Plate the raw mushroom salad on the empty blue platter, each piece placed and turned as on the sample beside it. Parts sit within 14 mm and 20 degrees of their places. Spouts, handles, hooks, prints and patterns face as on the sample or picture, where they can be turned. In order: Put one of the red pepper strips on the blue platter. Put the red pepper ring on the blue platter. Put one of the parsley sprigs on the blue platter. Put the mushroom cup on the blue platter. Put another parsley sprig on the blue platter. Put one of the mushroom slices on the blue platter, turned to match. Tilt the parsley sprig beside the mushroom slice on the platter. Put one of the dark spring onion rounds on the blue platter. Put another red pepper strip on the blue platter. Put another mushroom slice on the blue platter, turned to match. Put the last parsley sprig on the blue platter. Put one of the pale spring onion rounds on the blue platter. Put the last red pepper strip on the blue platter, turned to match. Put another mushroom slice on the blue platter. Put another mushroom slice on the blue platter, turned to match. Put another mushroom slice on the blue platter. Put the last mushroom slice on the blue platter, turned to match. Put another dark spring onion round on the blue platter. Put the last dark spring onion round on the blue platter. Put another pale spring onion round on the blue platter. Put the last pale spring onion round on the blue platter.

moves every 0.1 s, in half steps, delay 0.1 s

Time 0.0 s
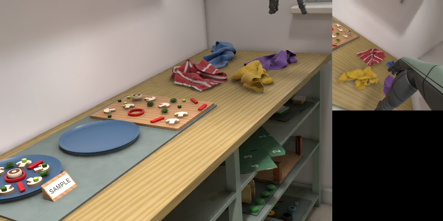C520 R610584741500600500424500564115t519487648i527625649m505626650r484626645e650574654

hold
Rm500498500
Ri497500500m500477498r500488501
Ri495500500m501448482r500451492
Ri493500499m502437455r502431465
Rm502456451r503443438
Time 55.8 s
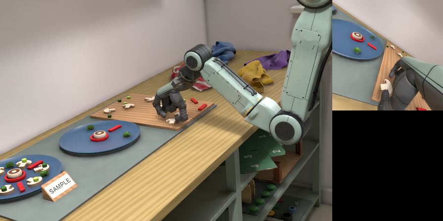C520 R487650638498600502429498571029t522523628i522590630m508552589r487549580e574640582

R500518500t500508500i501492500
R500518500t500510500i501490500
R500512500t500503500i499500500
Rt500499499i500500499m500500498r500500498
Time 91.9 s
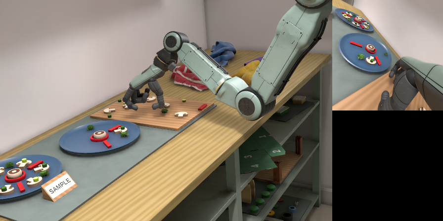C520 R466644656497600500401497510029t522523629i522590630m508552589r487548580e553628605

R550502583500522498500
R548504581502522498500
R542512568502522500500
R533522551502520500500
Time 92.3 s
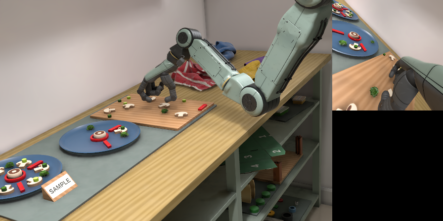C520 R477645674497600500404497527029t522523629i522590630m508552589r487548580e557628611

R521526532502512498500
R511522515
R502512504
R500504500500500500500
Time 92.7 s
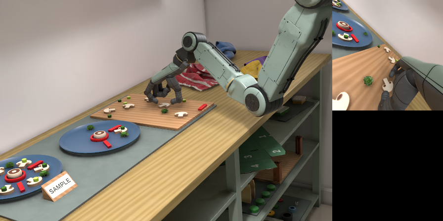C520 R481650680498600501406498534029t522523629i522590630m508552589r487548580e560628612

hold
hold
R500508500t501503500i501497500
R500518500t501506500i501493500
R500518500t500509500i501490500
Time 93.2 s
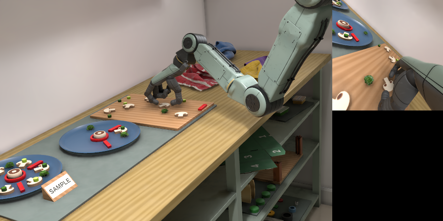C520 R481651680498600501406498534026t522524629i522588630m508552589r487548580e560629611

R500510500t500511500i501490500
Rt500506500i500498500
Rt500498499i500499499m500500499r500500499
Rm500500497r500500496
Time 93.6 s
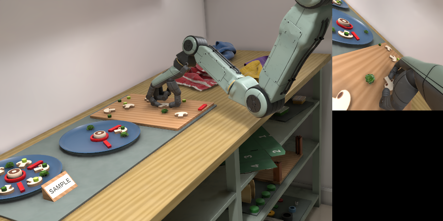C520 R481653680498600501406498534017t522531630i523583631m508552589r487548580e561629611

Ri501497499m500500496
Rt501502499i501497499m500500496r500500496
Rm500500496r500500497
R500494500m500500497r500501497
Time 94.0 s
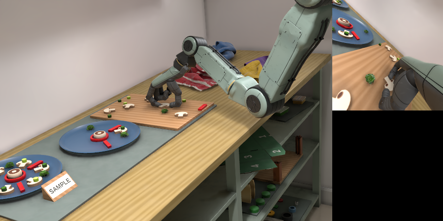C520 R481653680498600501406498534019t522529628i523581630m508552585r487548575e561629611

R498482498500502500500t500501500i500497500m500500498
R495466491500504500500
R488456479500510500500m500500499r500501499
R476460455500520500500
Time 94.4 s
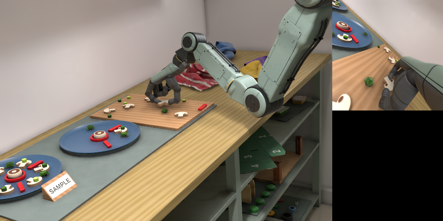C520 R480648678498600501407498536018t523529629i523581631m508552582r487549573e560629611

R464470432500530500500
R456486415500536500500
R451496409500538500500
R449500407500536500500
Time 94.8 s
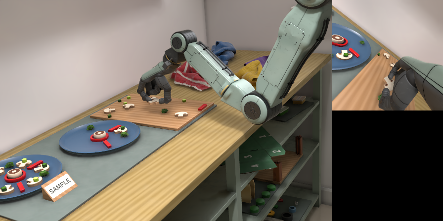C520 R472643663498600501418497557018t523529629i523581631m508552581r487550572e557631603

R449500407500536500500
R449500407500536500500
R451500405500536498500
R451500407500536498500
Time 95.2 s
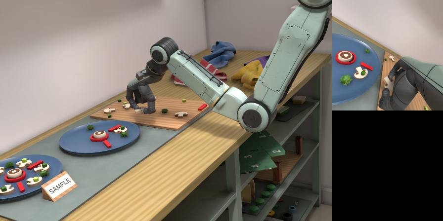C520 R461643642498600502437497578018t523529629i523581631m508552581r487550572e551632591

R449500407498536500500
R449500407498536500500
R451502409500536500500
R456510417500536500500
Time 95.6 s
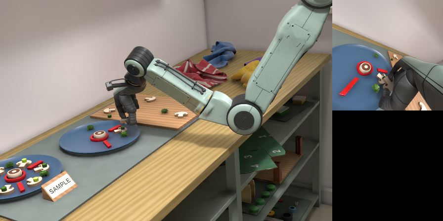C520 R450643622499600502461498592018t523529629i523581631m508552581r487550572e541629582

R463522430500536500500
R476534457500526500500
R490542483498514500500
R498536498
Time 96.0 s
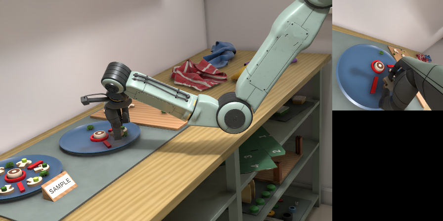C520 R443649609500600503483497599018t523529629i523581631m508552581r487550572e532623574

R502524500
R502512500
R500504500
hold
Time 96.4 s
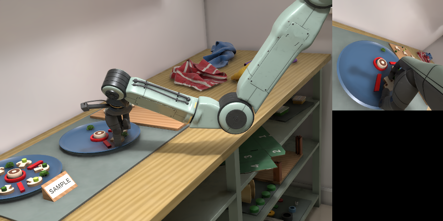C520 R443653609500600502485498599018t523529629i523581631m508552581r487550572e533624574

hold
Ri500498499
R500506500t501500500i500499500
Rt500499500i500501500
Ri500501500
